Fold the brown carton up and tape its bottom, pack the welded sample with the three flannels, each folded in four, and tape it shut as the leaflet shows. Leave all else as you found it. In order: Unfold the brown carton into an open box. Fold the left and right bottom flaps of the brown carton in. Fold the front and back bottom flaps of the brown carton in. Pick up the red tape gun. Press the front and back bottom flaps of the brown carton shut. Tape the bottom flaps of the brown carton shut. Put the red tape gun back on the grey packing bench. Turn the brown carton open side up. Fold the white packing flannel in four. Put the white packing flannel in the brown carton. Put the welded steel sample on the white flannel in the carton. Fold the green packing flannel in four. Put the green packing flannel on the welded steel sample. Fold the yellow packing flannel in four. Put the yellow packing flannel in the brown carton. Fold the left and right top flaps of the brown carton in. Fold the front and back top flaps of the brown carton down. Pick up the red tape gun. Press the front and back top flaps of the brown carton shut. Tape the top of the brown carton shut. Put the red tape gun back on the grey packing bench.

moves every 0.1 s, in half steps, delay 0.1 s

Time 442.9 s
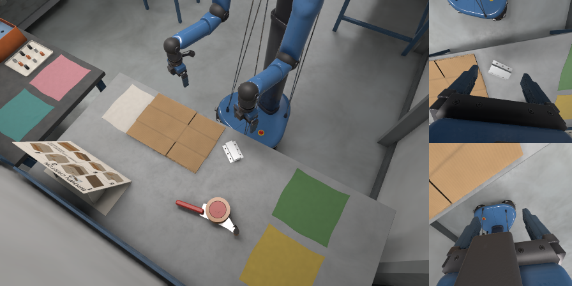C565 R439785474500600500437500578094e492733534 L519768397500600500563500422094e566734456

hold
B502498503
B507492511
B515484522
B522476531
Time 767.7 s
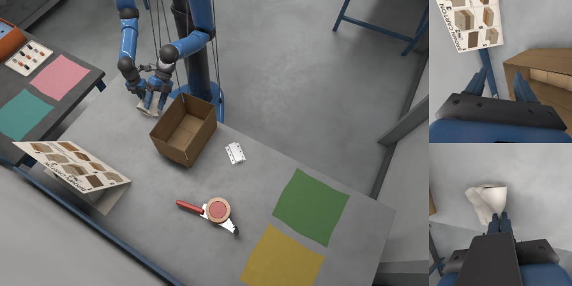C565 R389798454509599488402511519008e378736541 L421742402462567436562570537059e475735505

R508460495495510508500
R501458494493514507500
R498456492493516507500
R494458491495516508500
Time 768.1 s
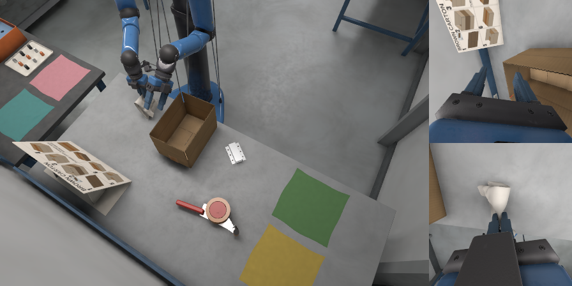C565 R392788453501599483404505527008e378736541 L421742402462567436562570537059e475735505

R492458490493516507500
R491462492494514506500
R492468495496512507500
R495476497497510505500
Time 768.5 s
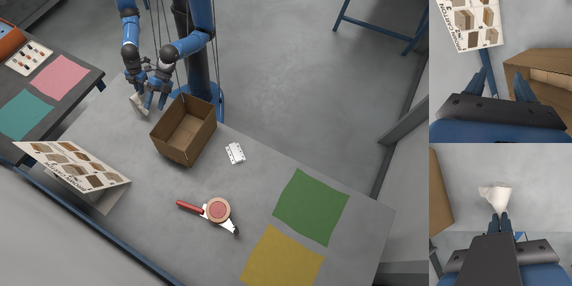C565 R390780451494598479407502537008e379736541 L421742402462567436562570537059e475735505

R497484498498508503500
R498492499
hold
hold
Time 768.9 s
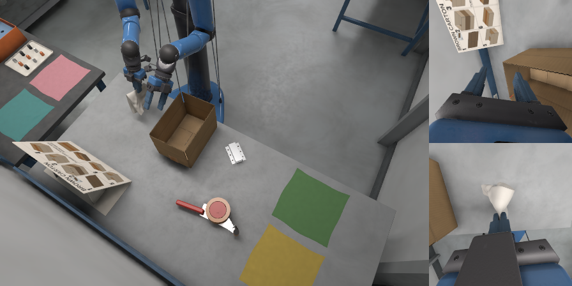C565 R389775450489597477410500544004e379736540 L421742402462567436562570537059e475735505

hold
R500498500500500500490
hold
hold
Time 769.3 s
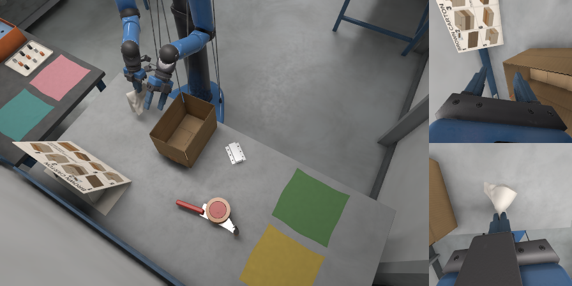C565 R389775450489597477410500544004e379736540 L421742402462567436562570537059e475735505

R500500500
hold
hold
hold
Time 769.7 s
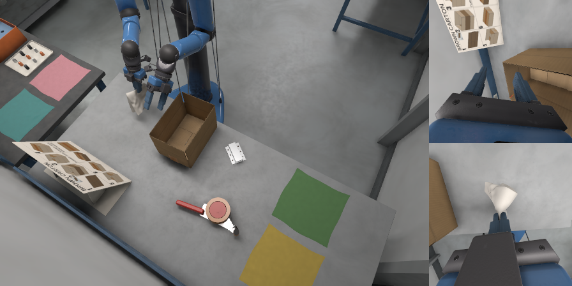C565 R389775450489597477410500544004e379736540 L421742402462567436562570537059e475735505

hold
hold
hold
hold
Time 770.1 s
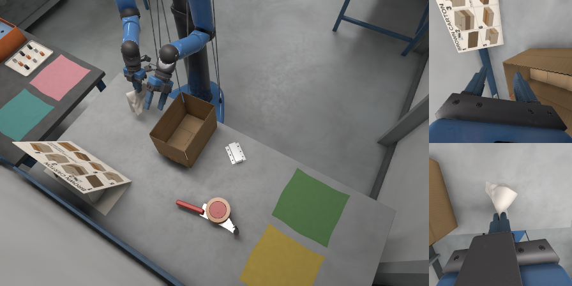C565 R389775450489597477410500544004e379736540 L421742402462567436562570537059e475735505

hold
R500500500
R500500500498500499500
R497496498497504498500
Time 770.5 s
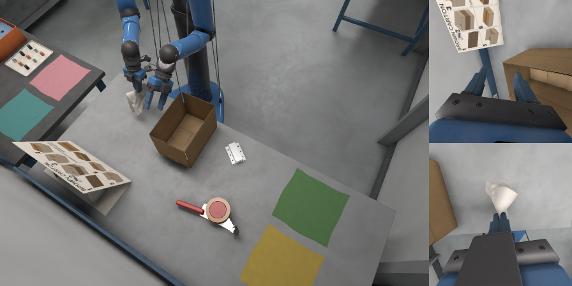C565 R389775450489597477410500544004e379736540 L421742402462567436562570537059e475735505

R493490496497508498500
R490486494496512495500
R486482489493518493500
R482478487491522492500
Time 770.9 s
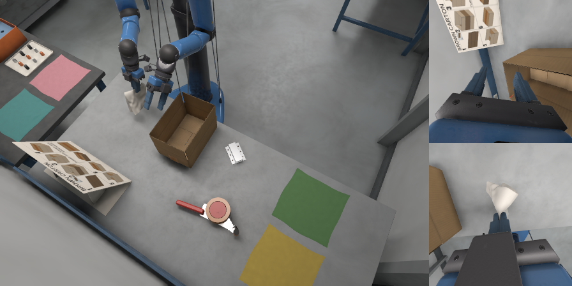C565 R387773449490596475414504550004e379736540 L421742402462567436562570537059e475735505

R480474487490522489500
R480474487490522489500
R480476487489524491500
R481474486489524491500
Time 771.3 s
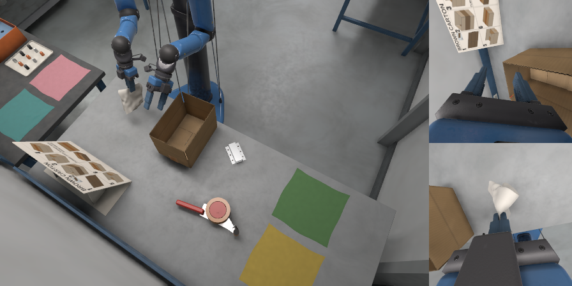C565 R383767446493595469424515564004e378736540 L421742402462567436562570537059e475735505

R481474486489524491500
R480474487489524491500
R480474487490524489500
R481474486490524489500
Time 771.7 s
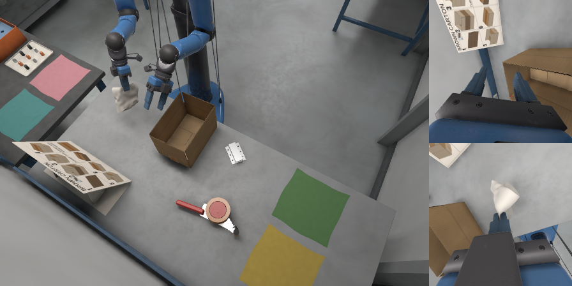C565 R379761443493593463439526575004e378736539 L421742402462567436562570537059e475735505

R479474485489524491500
R478474486489524491500
R480474487489524488500
R481474486489524488500
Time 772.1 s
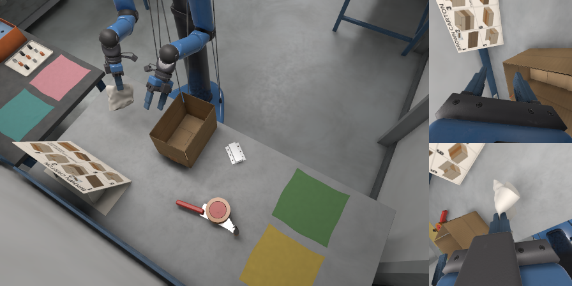C565 R374756440493590457456536582004e377735538 L421742402462567436562570537059e475735505

R481476486489524491500
R481476486489524491500
R481474486489524491500
R478474486490524489500
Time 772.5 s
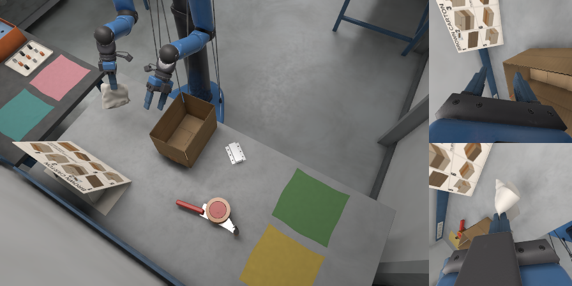C565 R370751437492587451473545585004e377735537 L421742402462567436562570537059e475735505

R478476486490524489500
R481476486489522491500
R481476486489522491500
R479476485489524491500
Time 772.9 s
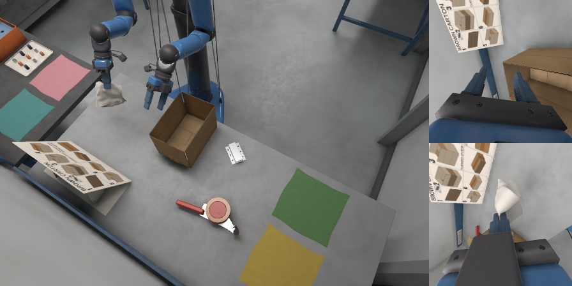C565 R365745433490584446492553584004e376735535 L421742402462567436562570537059e475735505

R479474485489524491500
R481474486490524489500
R481476486490524489500
R478476486489524491500
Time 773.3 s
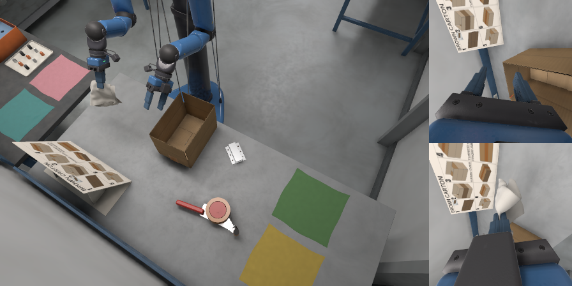C565 R360739430485580442514560579004e375734532 L421742402462567436562570537059e475735505

R478476486489524491500
R481474486489524491500
R481476486489524491500
R481480488489520491500
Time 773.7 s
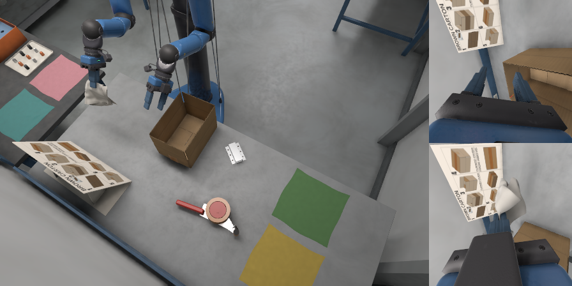C565 R356734426480576438532564569004e375734529 L421742402462567436562570537059e475735505

R485482491491518492500
R488484493494514494500
R492490495498508496500
R497496498498504499500
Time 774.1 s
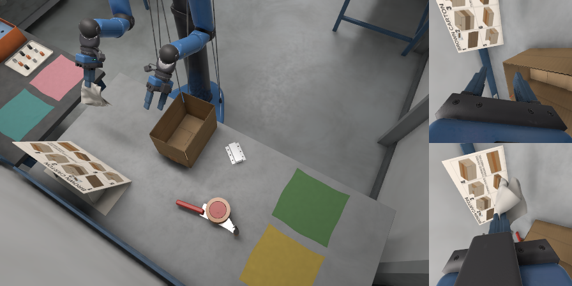C565 R352730424476574437544566561004e374733526 L421742402462567436562570537059e475735505

R500498500498502499500
hold
hold
hold
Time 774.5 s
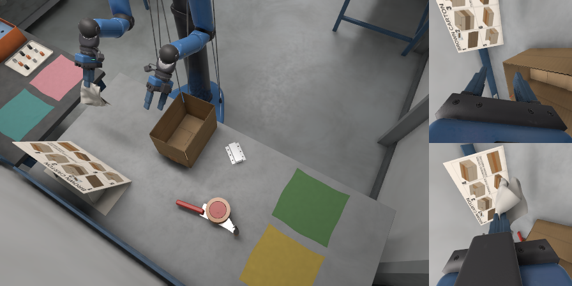C565 R352730424476574437545566560004e374733526 L421742402462567436562570537059e475735505

hold
hold
hold
B500504500
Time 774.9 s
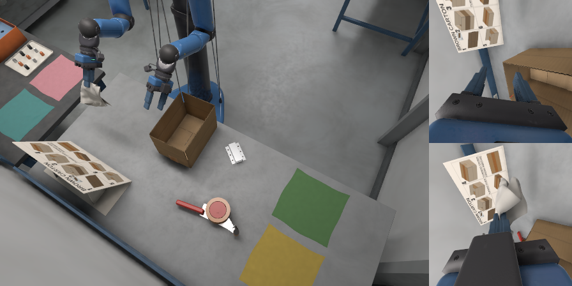C565 R352730424476574437545566560004e374733526 L421742402462567436562570537059e475735505

B499510500
B499517500
B498523500
B498528500
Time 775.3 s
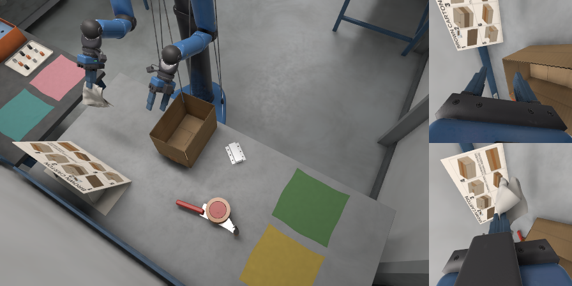C565 R356730422476574437545566560004e378733524 L425741400462567436562570537059e478735503

B497534500
B497539500
B497543500
B497546500
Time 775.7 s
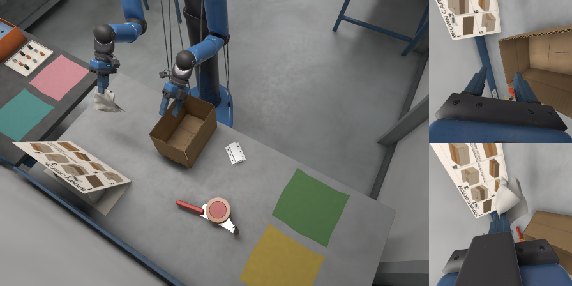C565 R371730415476574437545566560004e391733517 L440741392462567436562570537059e492735496

B496549500
B496552500
B496553500
B496554499
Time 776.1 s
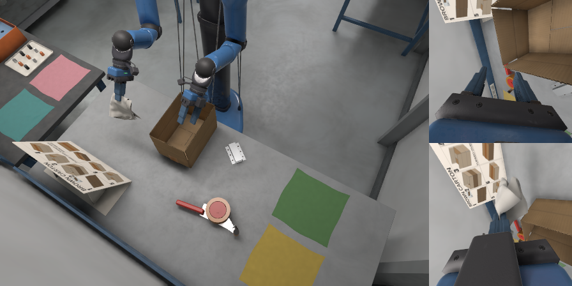C565 R391730404476574437545566560004e410733508 L460742382462567436562570537059e511735487

B496554500
B496553500
B496550500
B496548500
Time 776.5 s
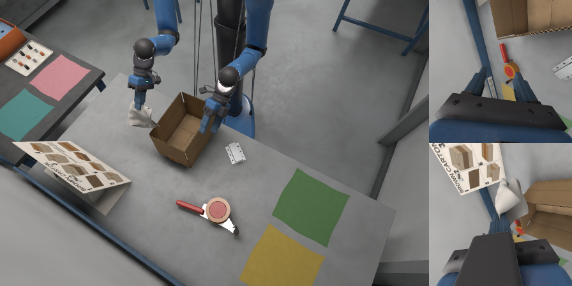C565 R413730394476574437545566560004e432733497 L481742371462567437562570537059e533735476

B497544500
B497541500
B497537500
B497531500
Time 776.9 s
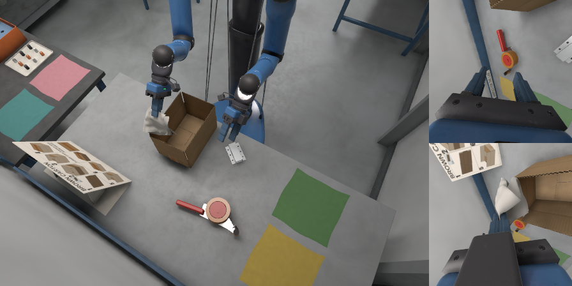C565 R430730385476574437545566560004e450733488 L499742362462567437562570537059e551735466

B498525500
B499520500
B499514499
B499507500
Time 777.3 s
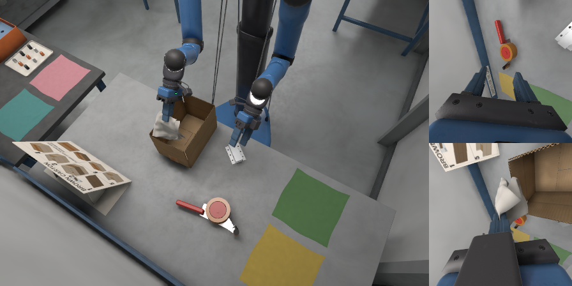C565 R440730380476574437545566560004e461733482 L509742358462567437562570537059e561735461

hold
L496498502
hold
hold
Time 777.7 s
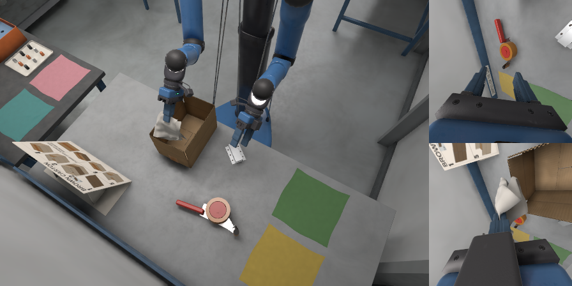C565 R440730380476574437545566560004e462733482 L509741357462567436562570537059e563735460

hold
hold
hold
hold
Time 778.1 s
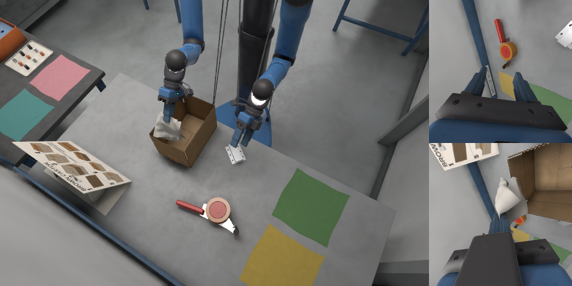C565 R441730380476574437545566560004e462733482 L509742357462567436562570537059e563735460

hold
hold
hold
R503504507503500499500
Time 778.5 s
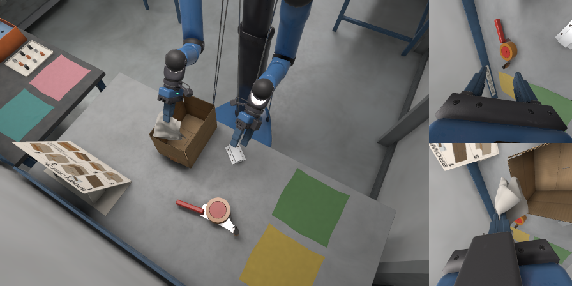C565 R440730380476574437545566560004e462733482 L509742357462567436562570537059e563735460

R507508516504500498500
R512514526508498495500
R512520533511498493500
R511530532511498493500
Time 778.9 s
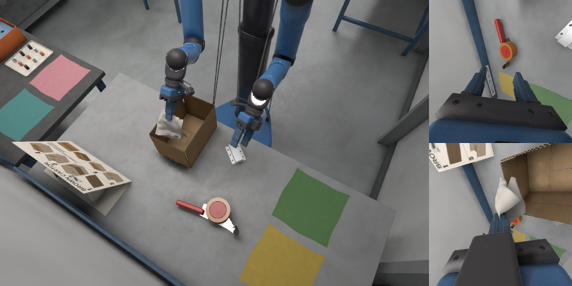C565 R442733384479577440546562564004e463734484 L509742357462567436562570537059e563735460

R510544525511498493500
R508552514513498494500
R503554507511498493500
R501556503511498493500
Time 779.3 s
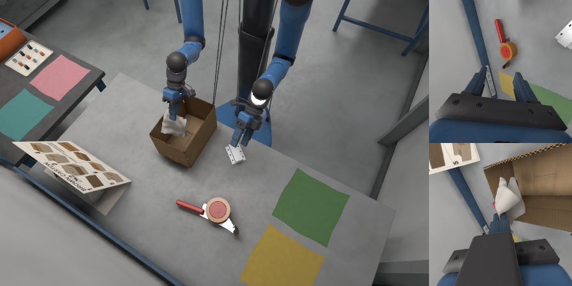C565 R444743389483583447548554570004e463734487 L509741357462567436562570537059e563735460

R501556503510498495500
R502554501510500495500
R500554500509500494500
R498554496509498494500
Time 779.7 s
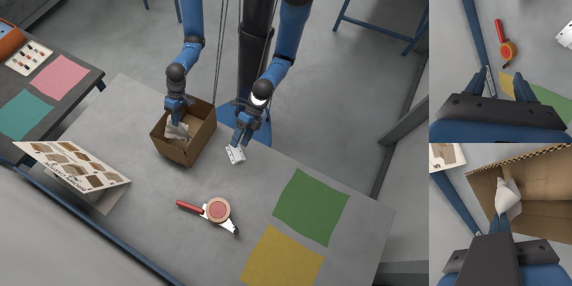C565 R444754389487588453549546574004e463735489 L509742357462567436562570537059e563735460

R496554495510498495500
R495552490510498495500
R495552490510498495500
R494552491510498495500
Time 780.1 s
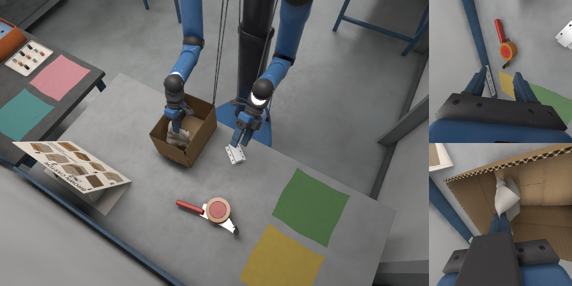C565 R443766388492591460550539578004e462734487 L509741357462567436562570537059e563735460

R495550492509498494500
R496546495509500494500
R499540497508500495500
R501530498
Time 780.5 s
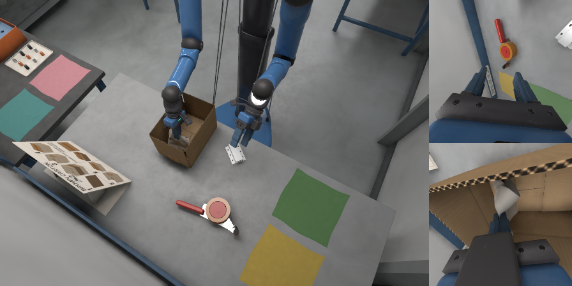C565 R442778386496594467551530581004e461733483 L509742357462567436562570537059e563735460

R500520500504500498500
R501510503
R499502502
hold
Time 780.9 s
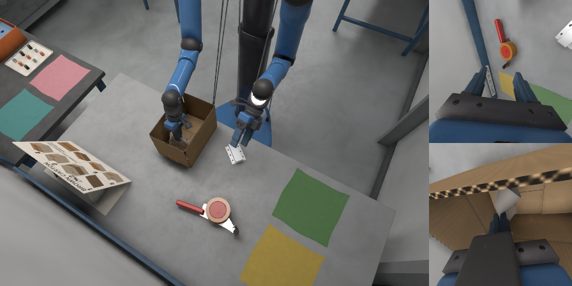C565 R442783386498595470551527582004e460733481 L509742357462567436562570537059e563735460

hold
hold
hold
hold
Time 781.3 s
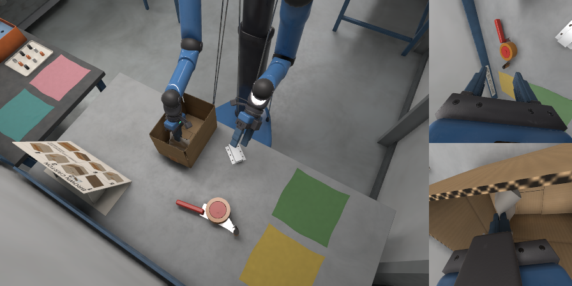C565 R442783386498595470551527582004e460733481 L509742357462567436562570537059e563735460

hold
hold
R498504499
R497508498500498496500
R498514503500498493500
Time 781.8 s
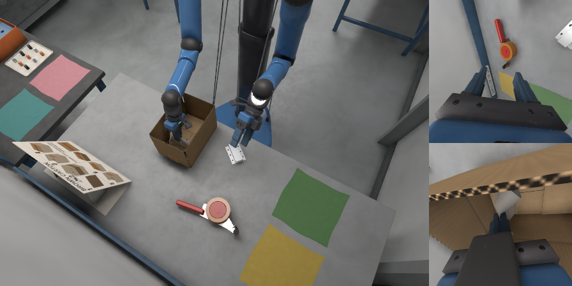C565 R442783386498595470551527582004e460733481 L509742357462567436562570537059e563735460

R500518507501500494500
R507518516502500497500
R512518522502500497500
R515518526504500498500
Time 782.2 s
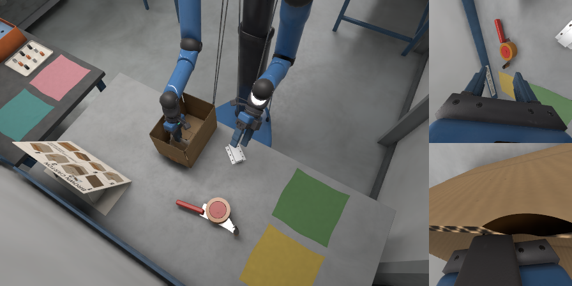C565 R442787387502595470551524582004e460733482 L509742357462567436562570537059e563735460

R513518525504498498500
R514520523504498498500
R512524522506500499500
R511524521507500497500
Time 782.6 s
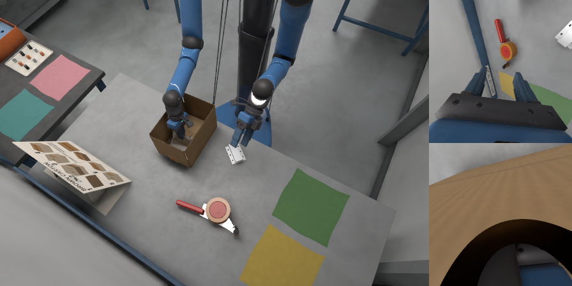C565 R445791393504596473551521583004e461734486 L509742357462567436562570537059e563735460

R512522522505498496500
R512524522504498498500
R512524522504500498500
R511522521505500496500
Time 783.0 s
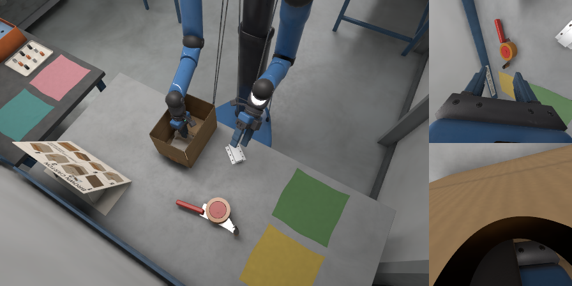C565 R448797397506597477551517584003e462735489 L509742357462567436562570537059e563735460

R511522521507498497500
R512524522507498497500
R512524522505500496500
R512520519504500498500
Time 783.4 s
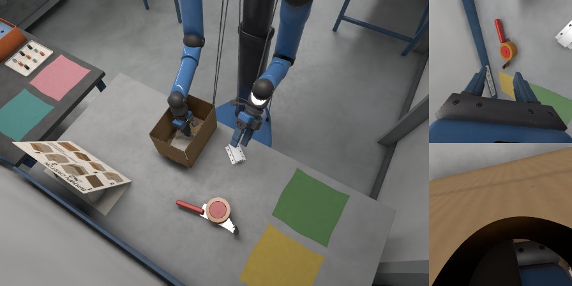C565 R450802402509598481550512585003e462735491 L509742357462567436562570537059e563735460

R509516515504500498500
R506514513
R504510509503498499500
hold
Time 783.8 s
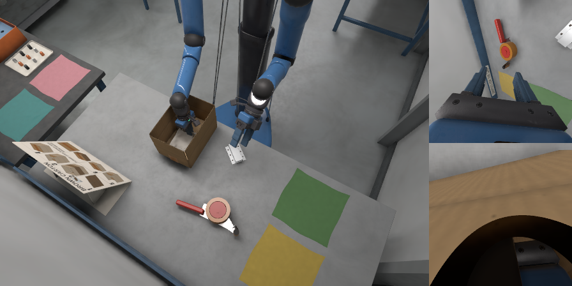C565 R452806406510598483551510586004e463735493 L509742357462567436562570537059e563735460

hold
R500500500
hold
R502500501501500498500
R509502508505500496500
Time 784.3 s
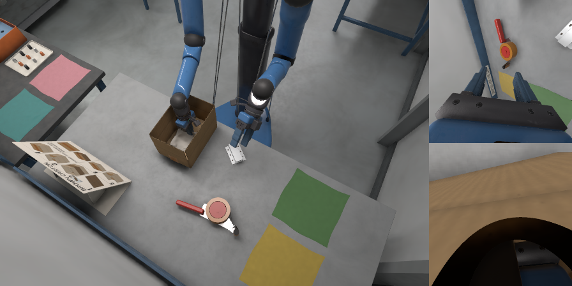C565 R453807406510598484550509586003e463735493 L509742357462567436562570537059e563735460

R514502511508498495500
R511502509507498497500
hold
hold
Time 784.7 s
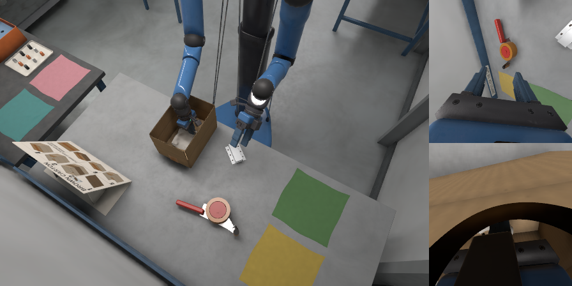C565 R455807408513598488549504587003e463735492 L509742357462567436562570537059e563735460

R502500501501500498510
R502498504503500499519
R503498507504500498500
R505498508504500498527
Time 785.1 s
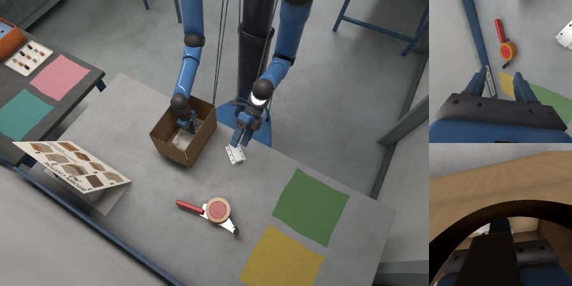C565 R455807408513598489549503587004e463735492 L509742357462567436562570537059e563735460

R504498505504500498500
R502498504
R501500503
hold
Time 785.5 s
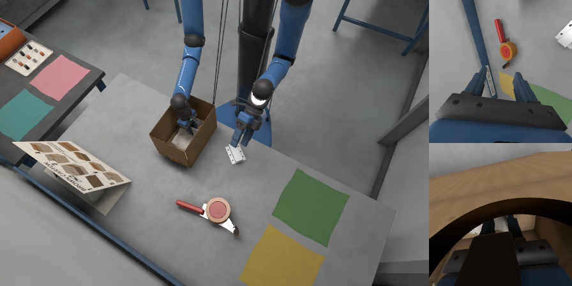C565 R456807409515598491549500587031e463735492 L509742357462567436562570537059e563735460

hold
hold
R497488501500500500506 L501504503503502499500
R496474500499500502511 L500510504505502496500
R493460496495500504500 L499516506509504494500
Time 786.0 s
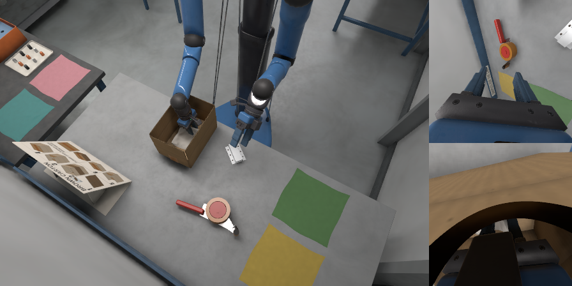C565 R456806410515598491549500587031e463735492 L509742357462567437562570537059e563735460

R493450493492502505500 L498522511511506493500
R491438488490502505500 L499526513514506492500
R489430484487502506500 L498530515517506492500
R488426481486502508500 L498532515517508492500
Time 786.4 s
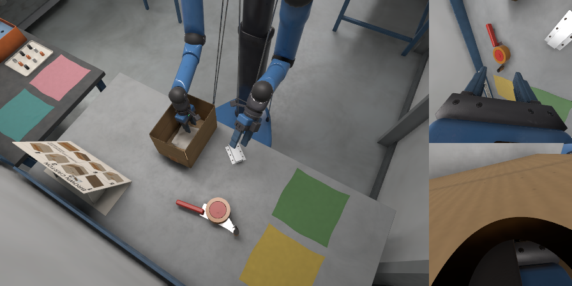C565 R454797408512598487550505586042e463736495 L509746359463573443566564539059e562736458

R488426481486504508500 L499532513515508491500
R491428480486504508500 L499530513516508489500
R491428480486502508500 L498530515518508490500
R488426481485502509500 L499530513517508492500
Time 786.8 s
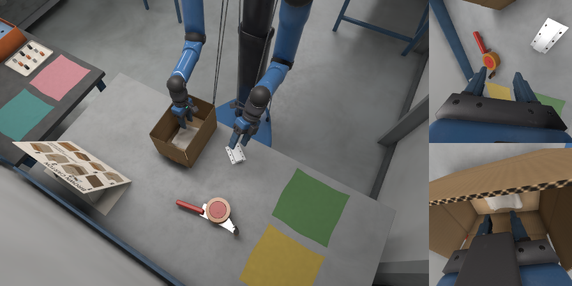C565 R451778404505596474551520583042e463736496 L508754363466584457574552543059e560736455

R488426481485504509500 L499530513515508491497
R490426482486504508500 L498530515516508489497
R488428481486502508500 L499530516518508490500
R478430482485502509500 L499532516517508492500
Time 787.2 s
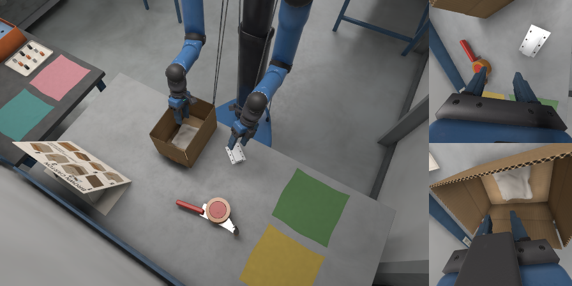C565 R449761399498593463552532579042e463736494 L508761366471591470580541544057e558736451

R467434484485504509500 L500534514515508491500
R450450493486504510500 L499536516516506489500
R435466502488504511500 L500538519518506490500
R426478506489504510500 L500538519517508492500
